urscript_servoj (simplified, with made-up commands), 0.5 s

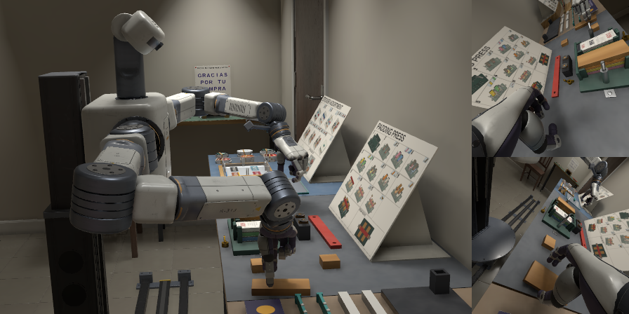R joints 93 95 -103 123 118 -63 -65, 346 -328 841, 0 0 -100, 13 99 0, 58, tips 15 10 124, 24 83 126, 6 83 126, -10 40 66, -22 39 60. L joints 98 70 -101 117 101 -50 -16, 476 217 888, -1 -1 -100, -50 86 0, 17, tips 17 -24 106, 17 -70 108, 6 -43 75, -10 -41 66, -21 -39 60. Torso joints 589. Base. Camera 213 -1449 1328, 6 98 -21, 100 -7 -3
right: servoj([1.6177, 1.6584, -1.7937, 2.1400, 2.0604, -1.0932, -1.1389])
right: rq_move(100)
right: set_thumb([0.015, 0.010, 0.124])
right: set_index([0.024, 0.083, 0.126])
right: set_middle([0.006, 0.083, 0.126])
right: set_ring([-0.010, 0.040, 0.066])
right: set_little([-0.022, 0.039, 0.060])
left: servoj([1.7139, 1.2159, -1.7609, 2.0455, 1.7698, -0.8701, -0.2871])
left: rq_move(209)
left: set_thumb([0.017, -0.024, 0.106])
left: set_index([0.017, -0.070, 0.108])
left: set_middle([0.006, -0.043, 0.075])
left: set_ring([-0.010, -0.041, 0.066])
left: set_little([-0.021, -0.039, 0.060])
set_torso([0.589])
set_base([0.000, 0.000, 0.0000])

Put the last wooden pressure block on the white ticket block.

right: servoj([1.5690, 1.6433, -1.8319, 2.1292, 2.0364, -1.0184, -1.1745])
right: set_index([0.024, 0.084, 0.126])
right: set_little([-0.021, 0.039, 0.060])
left: rq_move(210)
left: set_ring([-0.010, -0.041, 0.067])
set_base([0.000, 0.000, -0.0004])
